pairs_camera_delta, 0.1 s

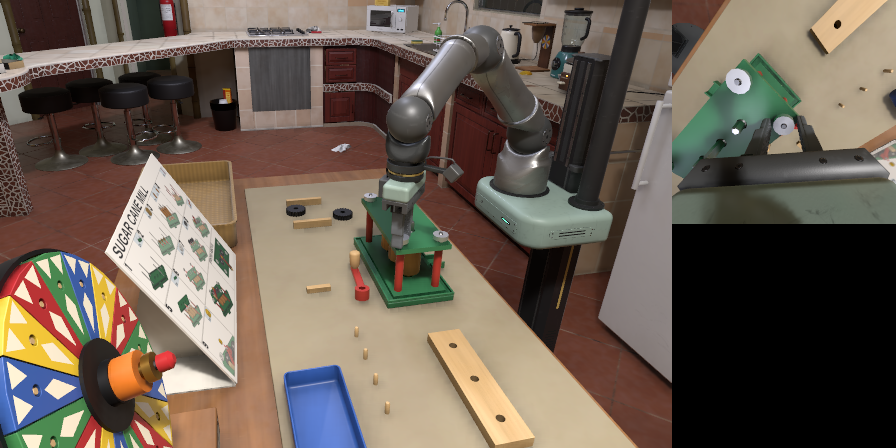R 124 23 933, 0 89 45, -43 40 -81, 37. Base. Camera 592, 1 -90 -45

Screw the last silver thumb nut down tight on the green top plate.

position x=+0 y=+1 z=+0 rotation rx=+0.0 ry=-6.3 rz=-3.1 grip=-6 | base forward=+0 left=+0 turn_left=+0.0
